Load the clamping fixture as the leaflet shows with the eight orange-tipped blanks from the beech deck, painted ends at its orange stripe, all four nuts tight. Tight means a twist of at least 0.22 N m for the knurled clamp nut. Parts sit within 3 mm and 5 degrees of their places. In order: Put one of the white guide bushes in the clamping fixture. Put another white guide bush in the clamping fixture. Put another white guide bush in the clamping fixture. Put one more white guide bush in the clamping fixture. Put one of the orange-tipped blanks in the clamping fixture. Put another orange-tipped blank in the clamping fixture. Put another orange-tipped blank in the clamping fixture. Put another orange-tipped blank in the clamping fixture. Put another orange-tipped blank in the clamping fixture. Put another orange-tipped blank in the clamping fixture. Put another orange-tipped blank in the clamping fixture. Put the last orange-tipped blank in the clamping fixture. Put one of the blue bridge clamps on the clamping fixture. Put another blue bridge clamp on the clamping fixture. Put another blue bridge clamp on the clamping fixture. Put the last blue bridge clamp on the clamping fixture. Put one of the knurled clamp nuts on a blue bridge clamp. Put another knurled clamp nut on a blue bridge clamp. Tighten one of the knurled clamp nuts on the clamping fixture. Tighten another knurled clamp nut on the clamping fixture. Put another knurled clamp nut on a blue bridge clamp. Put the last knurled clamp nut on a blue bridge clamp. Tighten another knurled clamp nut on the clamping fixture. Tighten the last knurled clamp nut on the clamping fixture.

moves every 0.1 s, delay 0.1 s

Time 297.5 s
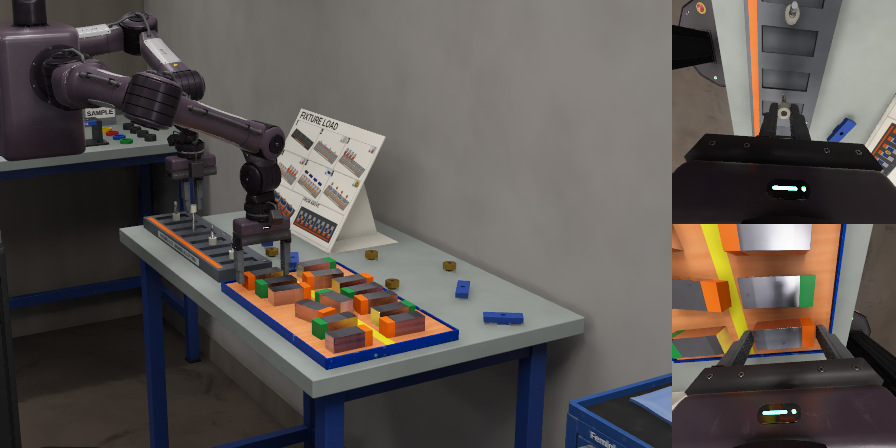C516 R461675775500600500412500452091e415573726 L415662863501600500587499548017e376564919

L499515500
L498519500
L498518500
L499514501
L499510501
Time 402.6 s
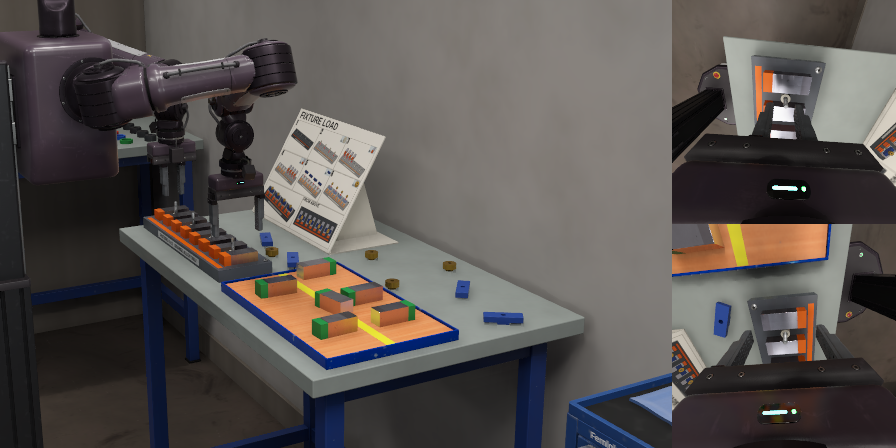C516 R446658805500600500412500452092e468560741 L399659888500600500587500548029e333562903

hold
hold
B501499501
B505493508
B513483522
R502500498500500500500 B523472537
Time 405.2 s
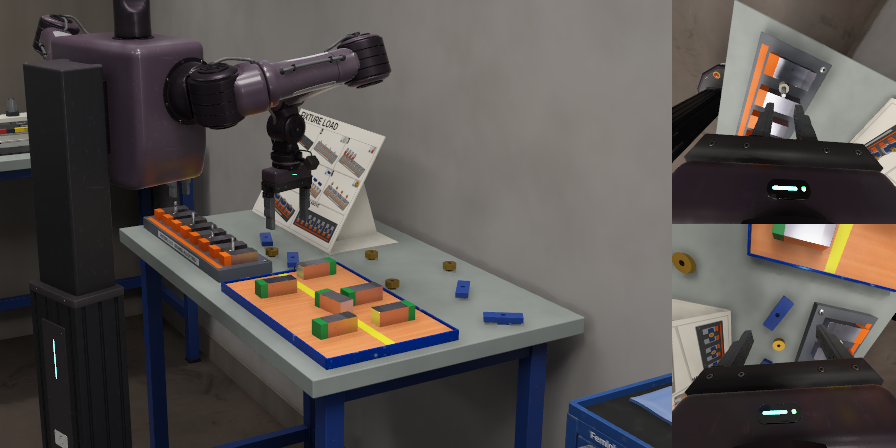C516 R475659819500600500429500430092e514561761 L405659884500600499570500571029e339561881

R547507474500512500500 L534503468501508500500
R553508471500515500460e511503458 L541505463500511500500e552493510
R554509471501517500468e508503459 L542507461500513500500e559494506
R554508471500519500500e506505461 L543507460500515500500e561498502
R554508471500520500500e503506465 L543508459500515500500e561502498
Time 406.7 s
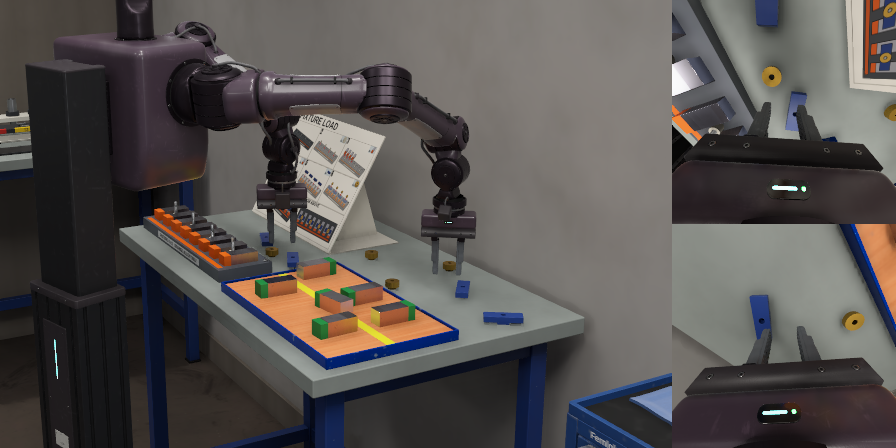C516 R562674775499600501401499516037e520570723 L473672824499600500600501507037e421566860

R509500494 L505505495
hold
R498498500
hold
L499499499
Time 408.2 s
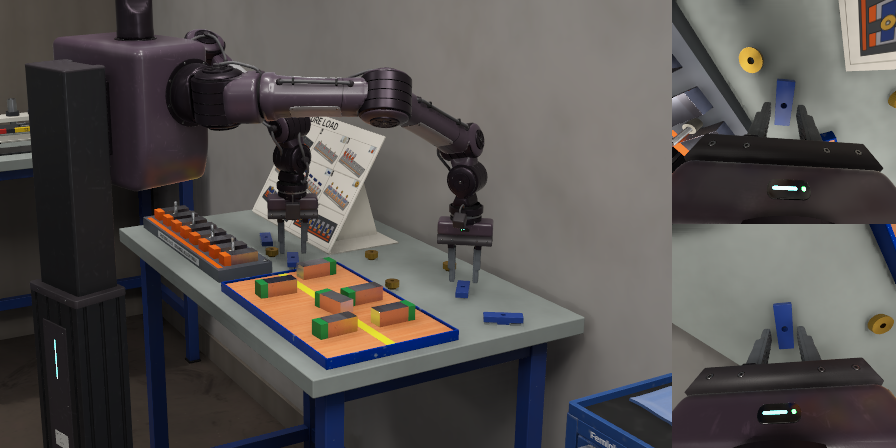C516 R565676773500600500402500518037e520571724 L475676822500600500600500505037e422569858

R498509500 L498510500
R498505500 L499506500
hold
hold
hold
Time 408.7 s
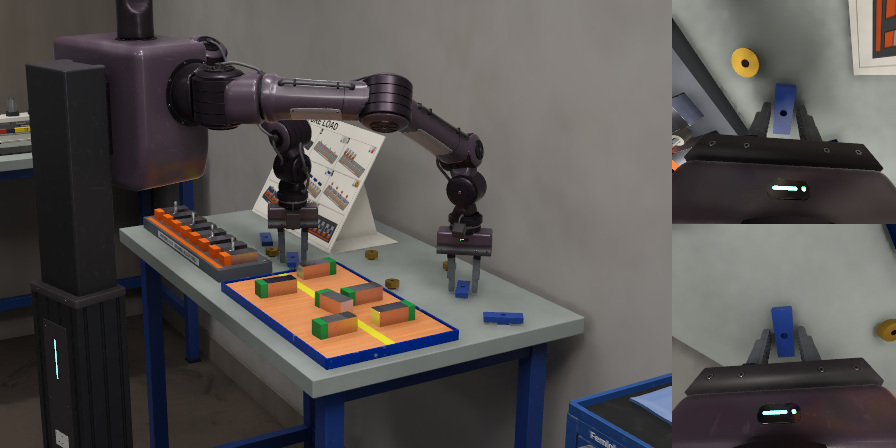C516 R565681773500600500402500518037e520573725 L475681822500600500600500505037e423572858

hold
hold
L498499501
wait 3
R498498500500500500478 L499500500500500500478
hold
R498499500
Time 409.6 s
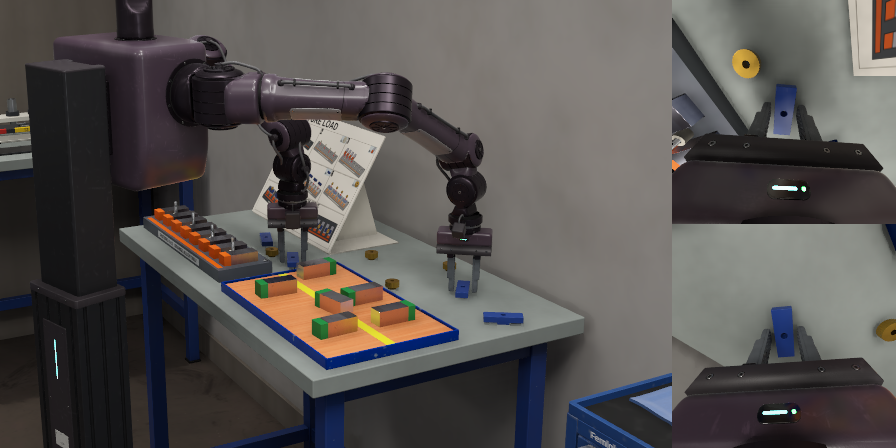C516 R565680773500600500402500518037e520573725 L475681822500600500600500505037e423572858

L498499500
hold
hold
R496493501 L496493502
R492484503 L493483505
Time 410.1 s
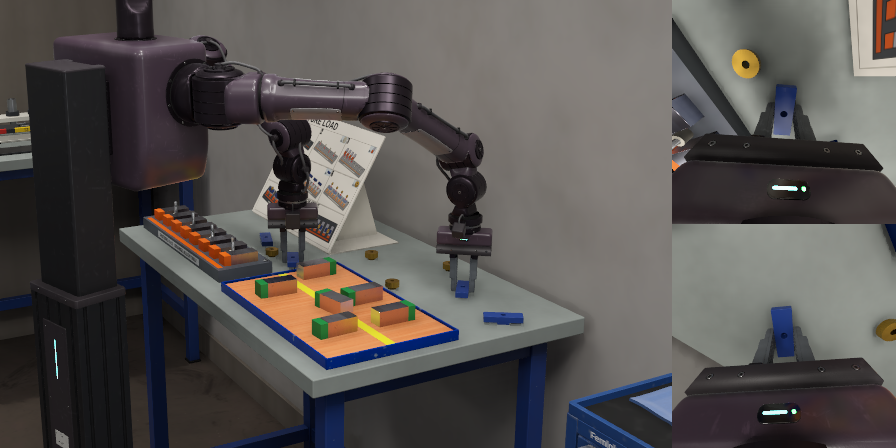C516 R565680773500600500402500518026e520573725 L475681823500600500600500505026e422571858

R480477508500498500500 L484476513500498500500e486481515
R464475515500497500500 L470474525500496500500e474479525
R452479522500495500500 L459477534500494500500e462482533
R446486526500494500500 L454483539500493500500e455485533
R444492526499493500500 L452488541500492500500e452488529
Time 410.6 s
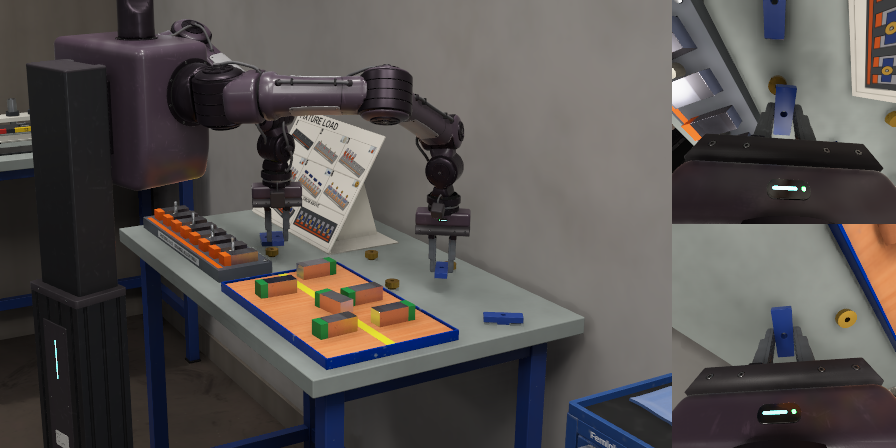C516 R549670781500600501401500512026e519568720 L461669835500600500599500512026e405562873

R444494525500492500500 L453490541500491500500e449490525
R444493525500492500500 L453490540500490500500e447491520
R444494524500491501500 L452490539500490501500
R444494525500491501500 L452489540500490501500
R444494526500491500500 L452489541500490500500
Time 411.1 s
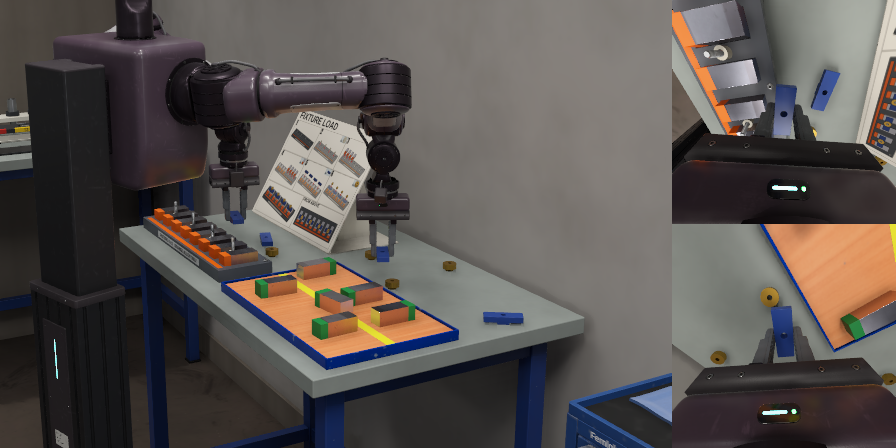C516 R518667795500600500400500497026e520568729 L435664857500600500595500530026e373557884

R444493526500490500500e499497538 L453490541500491500500e435507503
R444493526500490501500e497496542 L452490541500491500500
R445494526500490500500e494500545 L453491539500492501500
R444494525500490500500e491501547 L456492536500494501500
R445494524500490500500e488500547 L465495530501495500500
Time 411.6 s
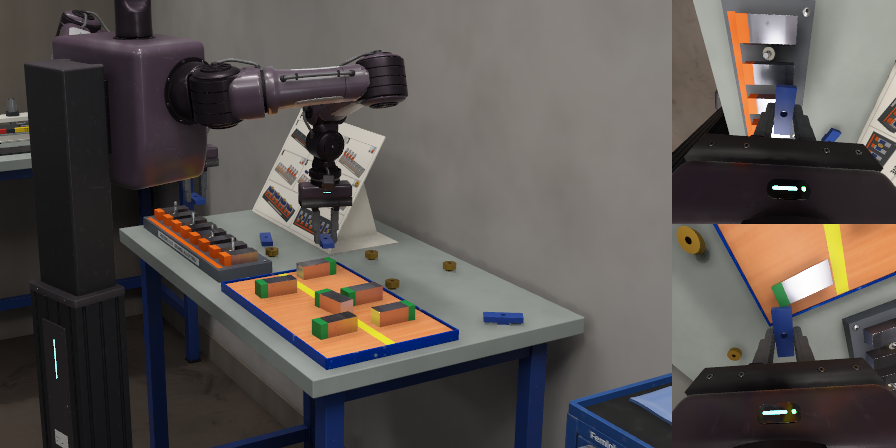C516 R487665809501600500402501478026e518567752 L410659880500600499589500545026e339561881

R446494524501491500500e483500548 L476500521501497500500
R446494525501491501500e476492550 L486502512
R446494525500491501500e469488552 L495500504
R446494524500492500500e467490548
R445493524501493500500e460488546
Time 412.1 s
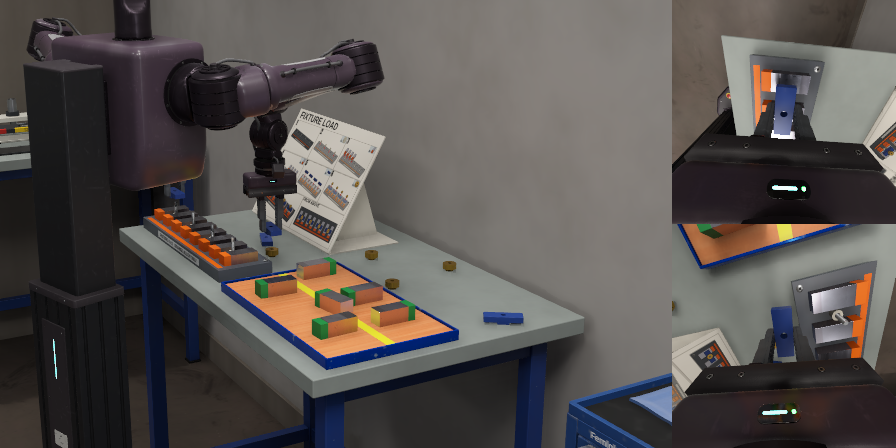C516 R460662822500600500407500463026e507564774 L400659888500600500588500548026e332564878

R447493523501493500500e458491541
R450494522500494500500e461499534
R459495518500496501500e468503525
R471496512e475502517
R484497506501499500500
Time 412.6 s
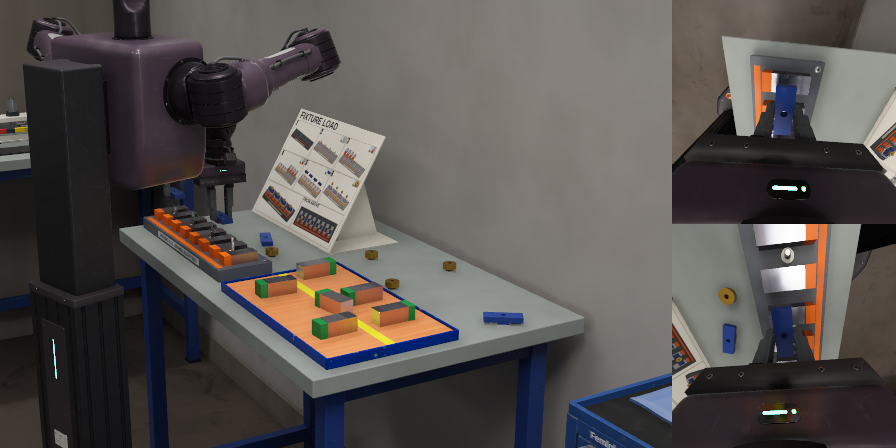C516 R431659836500600499412500452026e484561796 L400659888500600500588500548026e332563878

R494498501
hold
hold
hold
hold
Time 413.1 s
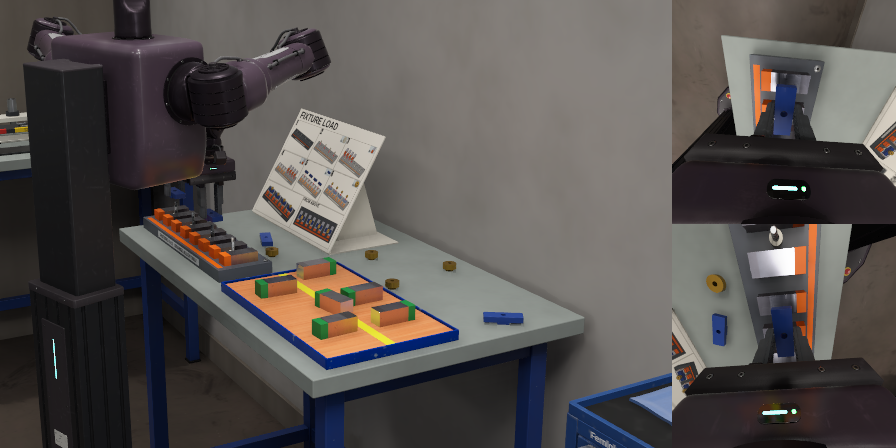C516 R428659837500600500413500452026e483561797 L400659888500600500588500548026e332563878

hold
R501499498 L501498498
hold
R501499498
hold
hold
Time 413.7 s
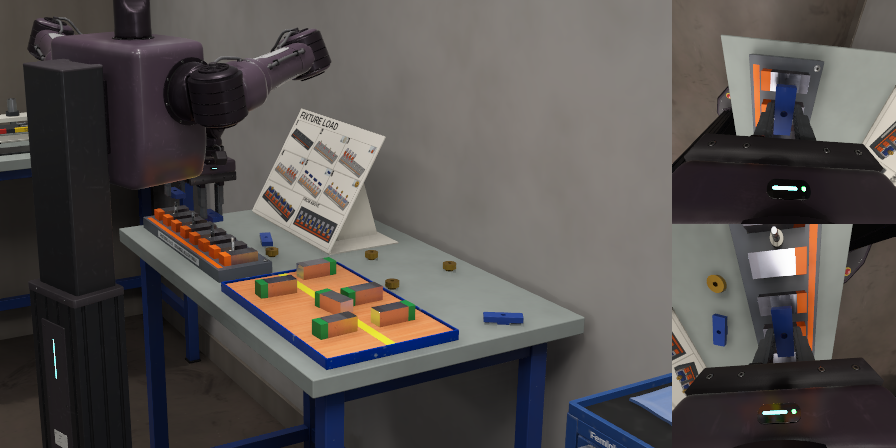C516 R428659837500600500413500452026e483561797 L401659888500600500588500548026e333563878

R500502498 L500501498
R500504498500501501500 L500504498
R500505498 L500505499e503506502
R501506499500500500500 L500505499e503507502
R500508499 L499508499e504505502
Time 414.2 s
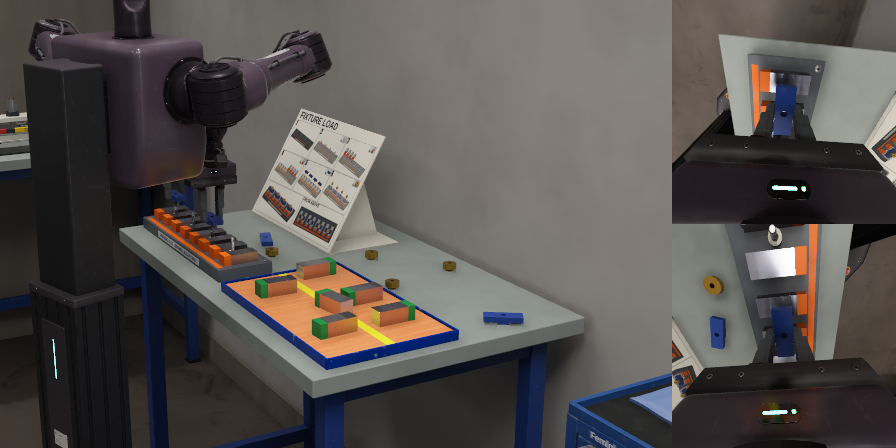C516 R429662837500600500412500452026e483563797 L401662888500600500588500548026e333565879

R500511498 L500510498
R500513498 L500512498
R500513498 L500513499e503509502
R500509499 L500509499
R500505499 L499504498
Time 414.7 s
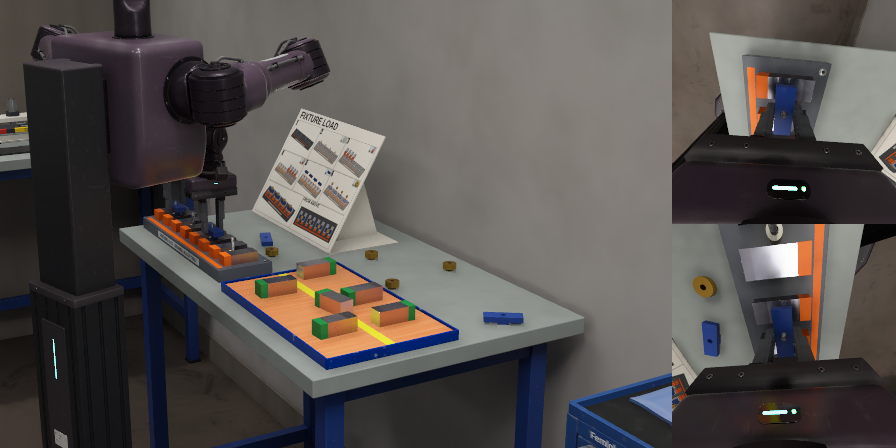C516 R429669837500600500412500452026e482567798 L400669888500600500588500548026e334568880

R500501498 L500501498
hold
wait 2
R500500498500500500511 L500499499500500500511
hold
hold
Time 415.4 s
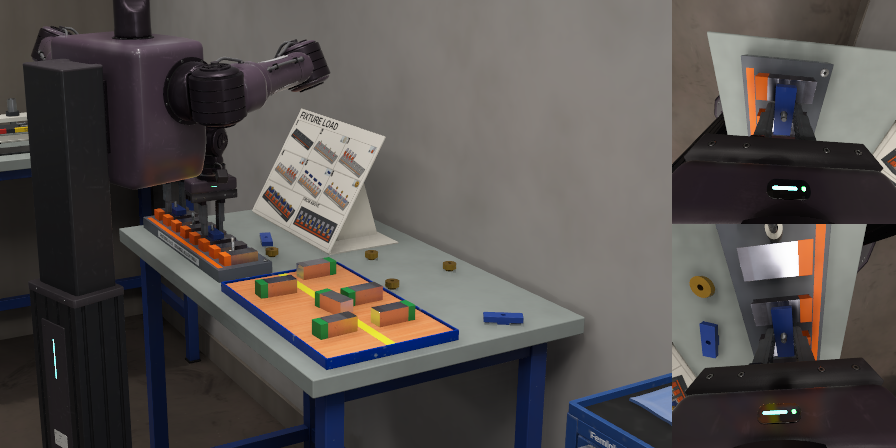C516 R429669837500600500412500452026e482567798 L400670888500600500588500548026e335568880

hold
R500500499
hold
R500497498 L500497498
R503488496 L500487498
R509478493 L503478497
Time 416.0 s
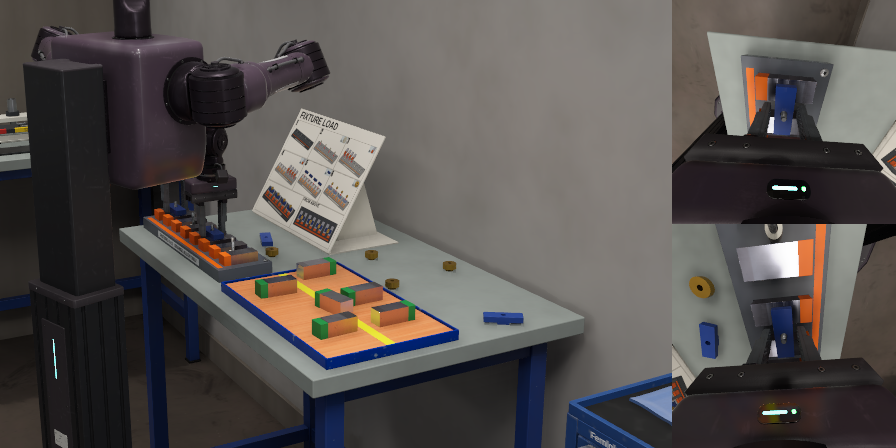C516 R429668837500600500412500452037e483566797 L400669888500600500588500548037e334568879

R523476483500498500500 L513477492500501500500
R538480473500496500500e532481473 L526482486500502500500
R548489466500494500500 L541495480500505501500
R552498463500493500500 L550507475500509501500
R553503463500492500500 L553513473500511500500e561498511
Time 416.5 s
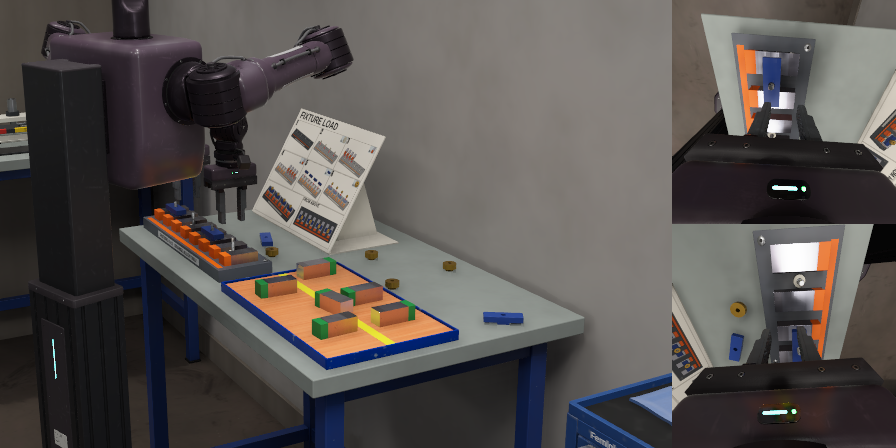C516 R446659825500600500416500446037e502558780 L414662882500600500590500543037e350565884

R551504463500491500500 L553515473500512499500e563500505
R550504463500490499500 L553515473500513499500
R550504463499489499500e522495449 L552514473500512500500
R551504463500489500500e517494446 L550513474500510500500
R552504463500489500500e515504441 L547513476500509499500
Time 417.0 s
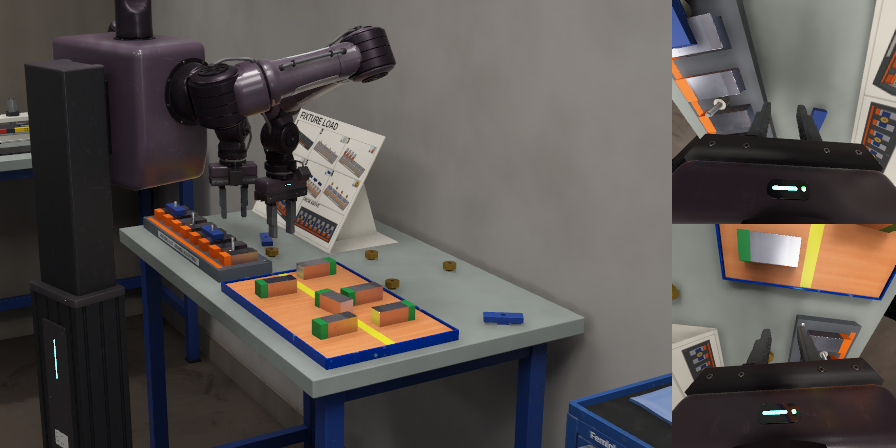C516 R475662805500600500427500431037e516555751 L444670867499600500598501522037e384567883

R551504463500488500500e512515436 L535509482500506499500
R551505463500488499500e506519438 L522505488
R551504463499488499500e500515443 L510502494
R551503464499488499500e495515449
R550504465500488499500
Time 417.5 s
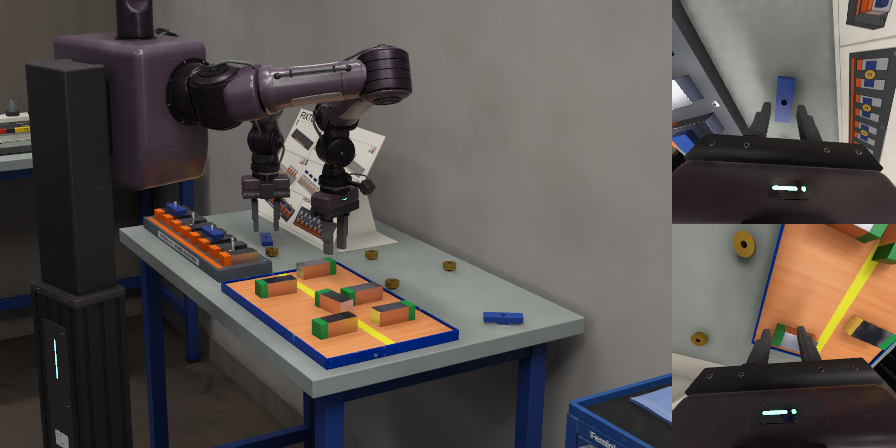C516 R502664787500600500443500418037e519562723 L458674860499600500599501515037e395570879

R550504464500488499500
R551504464500488500500
R551504464500488500500
R551504464500488499500
R551503464499488499500
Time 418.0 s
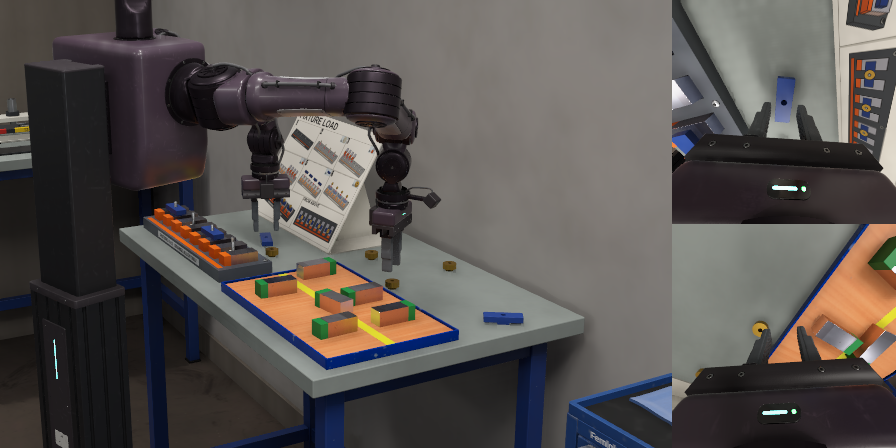C516 R533667765499600501464500407037e512569699 L458674860500600500599500515037e395570879

R550503464499489499500
R550503465500490499500
R551504464500491499500
R550504464500492499500 L499500500
R548504467500493499500
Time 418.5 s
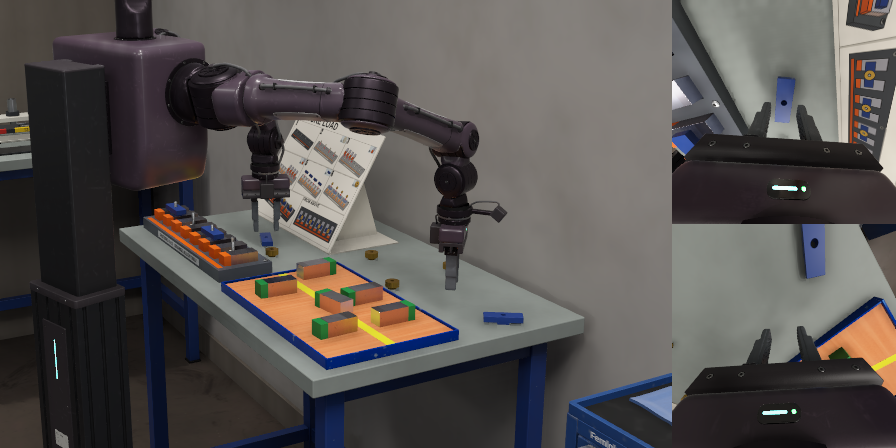C516 R562670745499600500483500401037e513570700 L458674860500600500599500515037e395570879

R543505470500494499500e510509525
R532507478500495499500e510511523
R519508485
R508504494
hold
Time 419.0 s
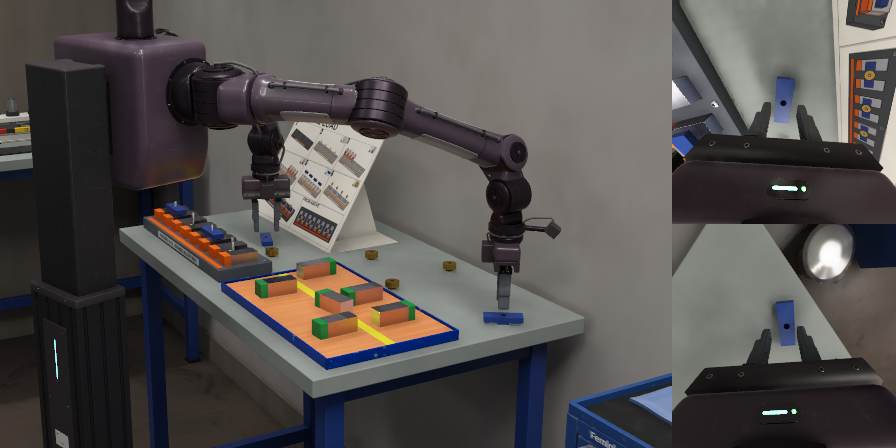C516 R581674732500600501491501400037e516573708 L458674860500600500599500515037e395570879

R498498500
hold
L499499500
hold
R497499501
R496499502 L498500501
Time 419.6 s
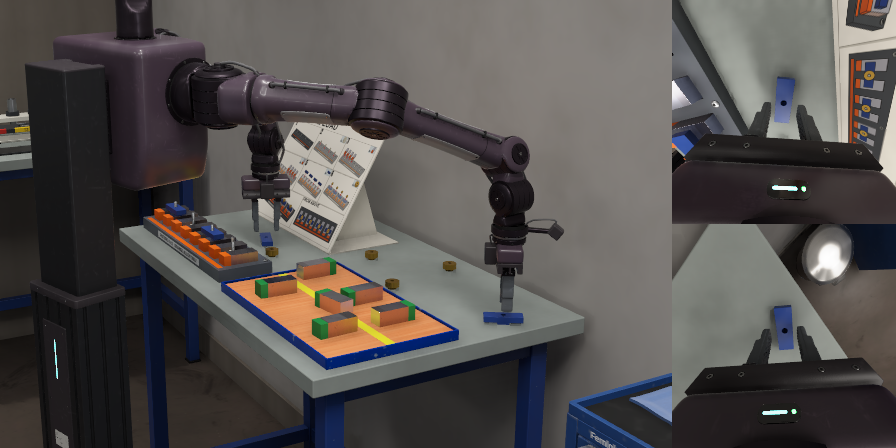C516 R581674732500600500491500400037e516573708 L458674860500600500599500515037e395570879

hold
hold
L498499500
hold
R498500499 L499501500
R496504498 L499505500
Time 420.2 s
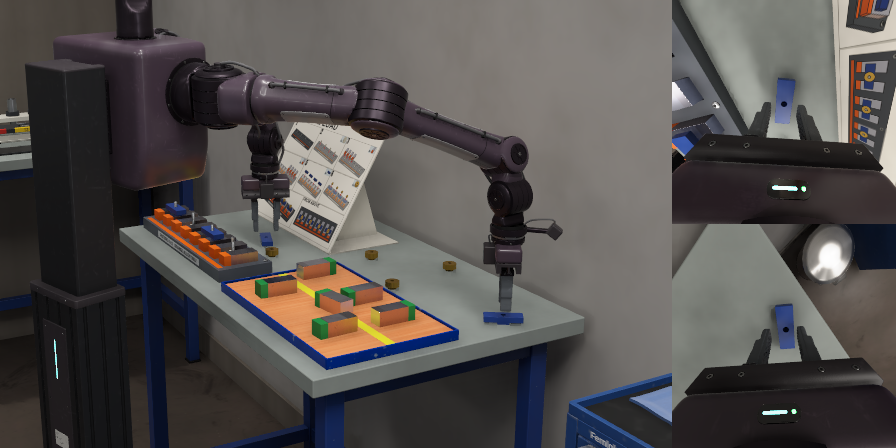C516 R581674733500600501491501400037e516573708 L458674861500600500599500515037e395570879

R496509498 L498509500
R497512498 L498512500
R498511499 L498513500
R498507500 L498509500
R498504500 L499504501
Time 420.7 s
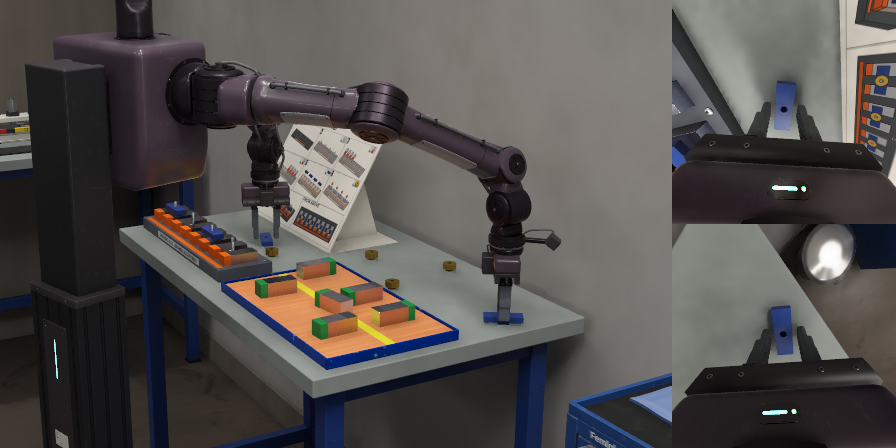C516 R580680732500600500491500400037e516576709 L458680861499600500599501515037e396574879

hold
L498500500
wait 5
R498498499
hold
hold
hold
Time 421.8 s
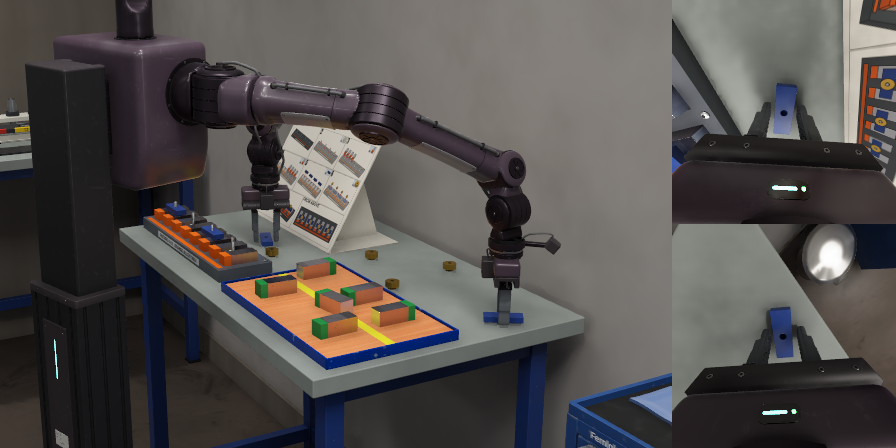C516 R580681732500600501491501400037e516576709 L458681861500600500599500515037e396574879

R499498500500500500478 L499499499500500500478
hold
R498499500
hold
L498500500
hold
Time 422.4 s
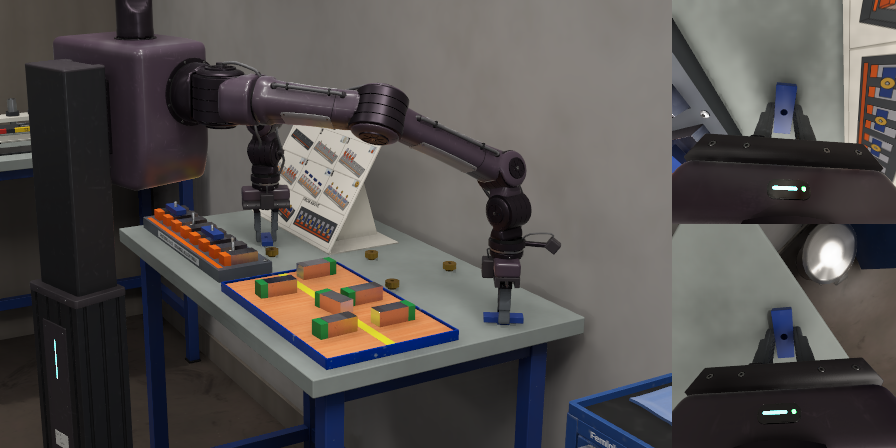C516 R580681732500600501491501400026e517576709 L458681861500600500599500515026e396574879

R496494501 L497496500
R492485503 L492485501
R483477510500502500500 L483473501500497499500
R466474518500505500500 L466466501501492499500
R452477526500507500500 L451466501500487500500
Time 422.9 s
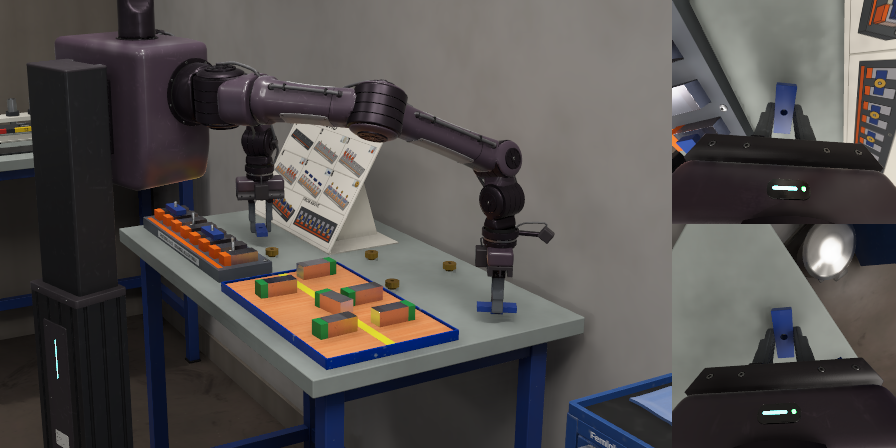C516 R573673736500600500487500401026e513573701 L451671861500600501598500520026e386569883

R446484530500508500500 L442470502500484500500e448485510
R445490532500509500500 L440475502500483501500e445488506
R445493533500510501500 L443480502499485501500e445493501
R445494532500512501500 L450486502499489501500
R444493532500513500500 L463495501500494501500
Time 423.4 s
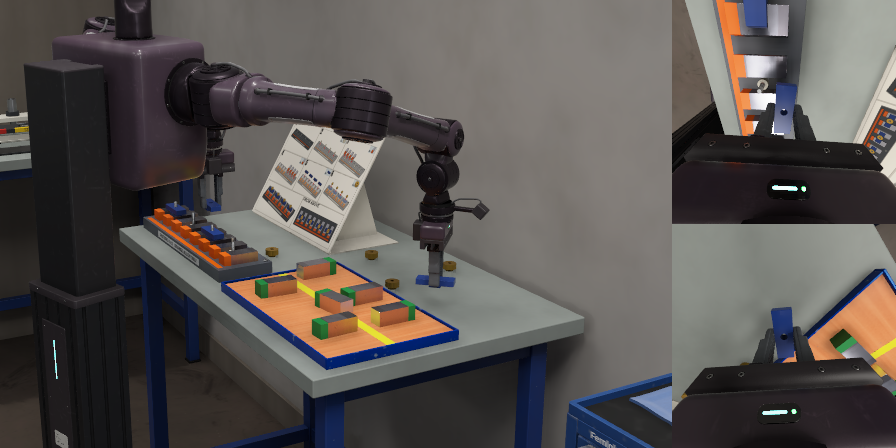C516 R543668753501600500469500405026e509572693 L421658862501600500589500546026e355564885

R443493532500513500500 L477501500500497501500
R445493532501513501500e509496516 L490502500e494502499
R445493533501513501500e511494523
R445493532500514501500
R444493531500514501500
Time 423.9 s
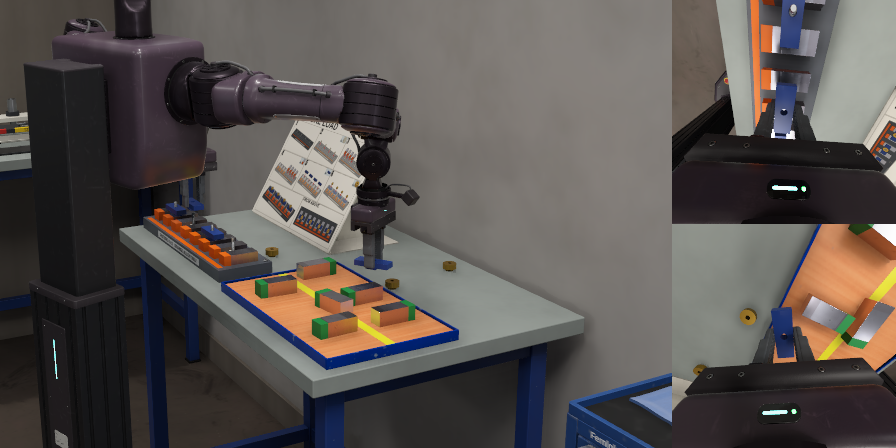C516 R513664771500600500446500416026e514571702 L415659862499600500587501548026e350565884

R444492532500514500500
R444493531500514500500e515494552
R444493532500514501500e511488562
R444493532500513501500e506488567
R444493531500513500500e499485571
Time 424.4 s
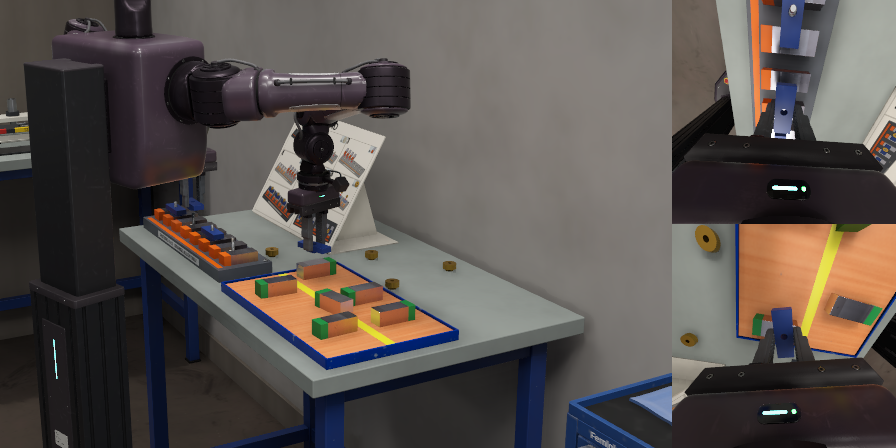C516 R482661789500600500427500432026e520567732 L415659862499600500587500548026e350565884

R445492532501512500500e490485573
R444493531500511500500e481484574
R445493531500510501500e474489568
R448495529501509501500e471497558
R455497525501507500500e470495549
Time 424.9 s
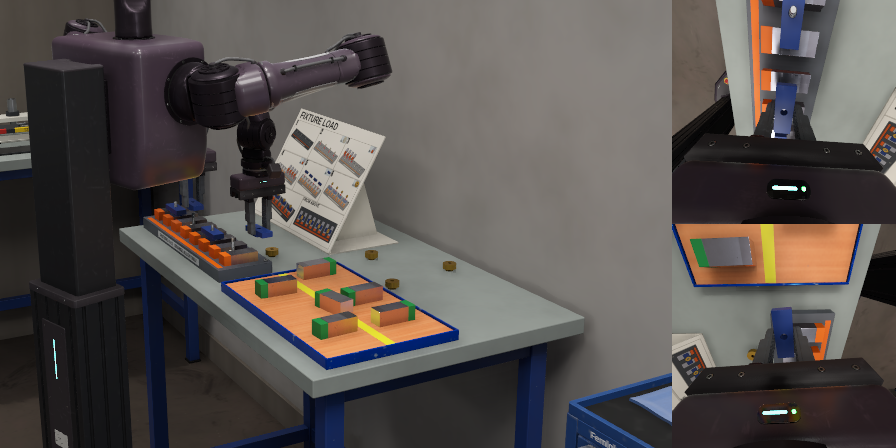C516 R452658807500600500414500448026e509560770 L414659863500600500587500548026e350565884

R468501517500504500500e475494535
R481503510e484497520
R492502503e493500508
hold
hold
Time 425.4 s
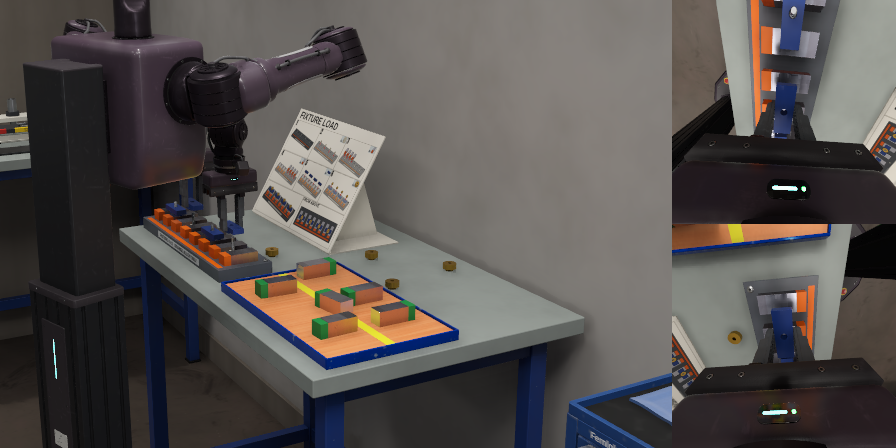C516 R442659812500600500413500451026e501559781 L415659863500600500587500548026e350565884

hold
hold
hold
R501499498 L500498498
R502500498
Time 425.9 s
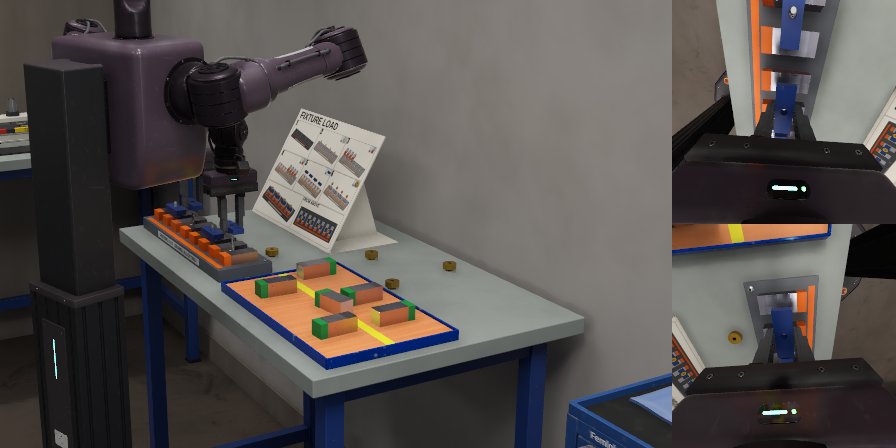C516 R442659812500600500413500451026e501559781 L414659863500600500587500548026e350565884

hold
R500499498 L500499498
hold
hold
R500501498 L500501498
R500503497501501500500 L501504497500500499500
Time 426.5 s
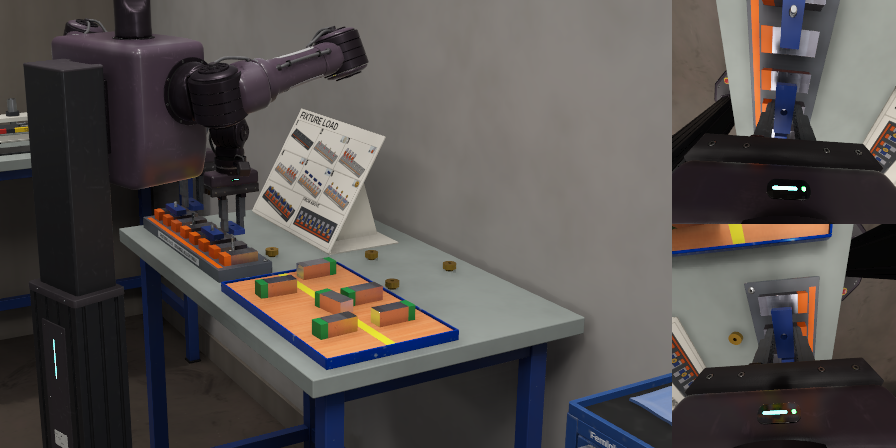C516 R443659812500600500413500451026e501559781 L415659862500600500587500548026e350565884

R499504497 L501505497
R499505498 L501505498
R500508498 L500507498
R500510498 L499510498
R500512499 L500513498
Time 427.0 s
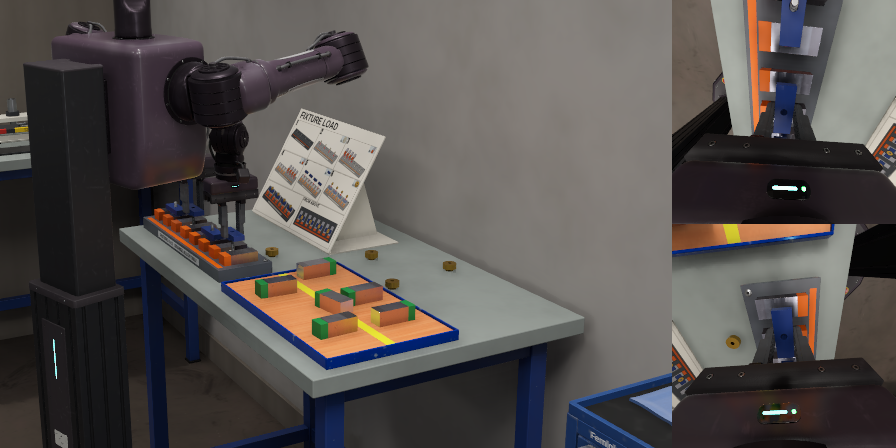C516 R443664811500600500412501452026e501562782 L415664862500600500587500549026e351567885

R500514499 L501513498
R500511498 L500510498
R500506498 L500506498
R500502498
L500500498
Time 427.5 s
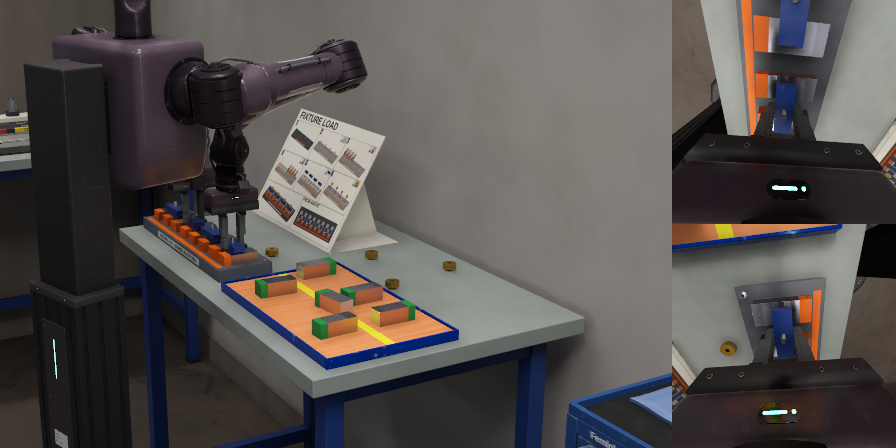C516 R443669811500600500412500452026e501566783 L415669862500600500588500548026e352569885

hold
hold
R500499499500500500511 L500501498500500500511
hold
hold
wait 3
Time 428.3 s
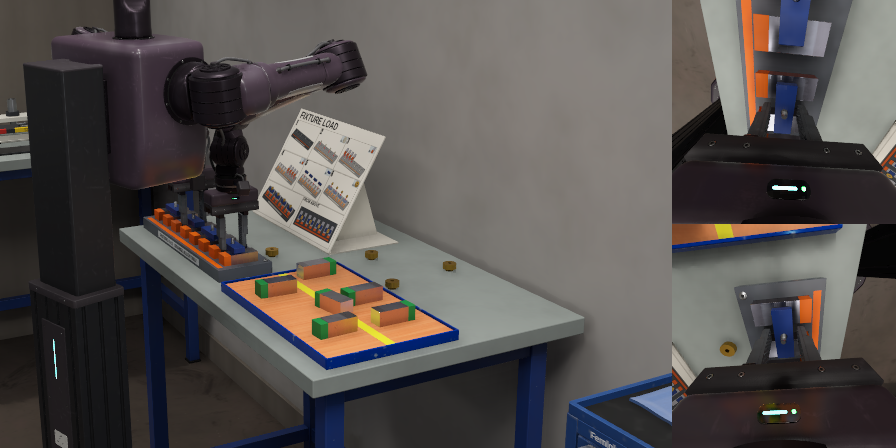C516 R443669811500600500412500452037e501566783 L415670862500600500588500548037e352569885

R500496499 L501494498
R500486498 L504484496e505490500
R502477498 L513479492500498501500
R508475498e506481489 L529484483500496501500
R519480498 L543493476501493500500
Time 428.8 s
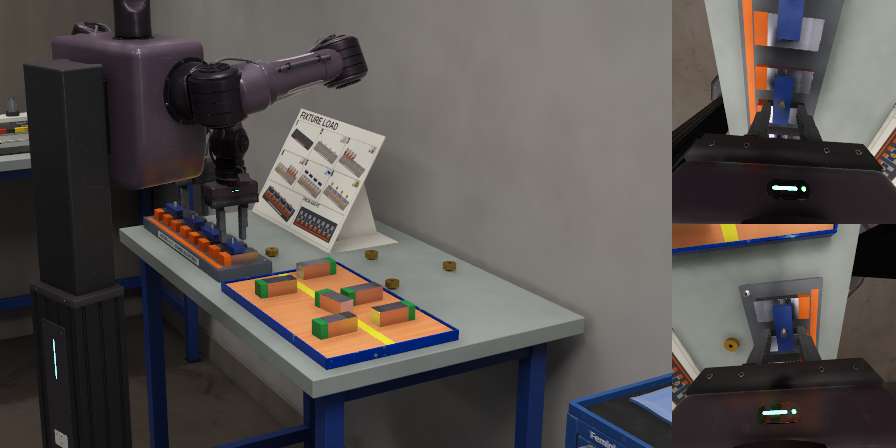C516 R443664811500600501412501452037e502562781 L417664860500600500587500549037e355566885

R534492499 L551505472501489500500
R546502499 L554514470500486500500
R554506498 L554517470500486500500e564513485
R557507498 L551516471500487499500
R557507498 L546515473500489499500
